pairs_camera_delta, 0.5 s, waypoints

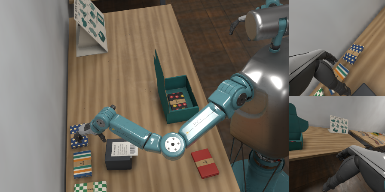R 507 -321 1896, -19 89 41, -79 -39 47, 91, tips 15 -6 125, 21 100 126, 4 100 126. L -227 189 1558, 12 62 78, 98 3 -17, 90, tips 15 6 124, 21 -99 125, 4 -100 125. Base. Camera 2119, -7 -70 -71

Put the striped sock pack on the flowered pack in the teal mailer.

R: position x=+0 y=+0 z=+0 grip=-1 thumb thumb_x=+0 thumb_y=+0 thumb_z=+0 index index_x=+0 index_y=+1 index_z=+0 middle middle_x=+0 middle_y=+0 middle_z=+0 | L: position x=-51 y=+87 z=+22 rotation rx=-7.8 ry=-12.2 rz=-9.4 thumb thumb_x=+0 thumb_y=+0 thumb_z=+0 index index_x=+0 index_y=+0 index_z=+0 middle middle_x=+0 middle_y=+0 middle_z=+0 | base forward=+0 left=+0 turn_left=+0.0
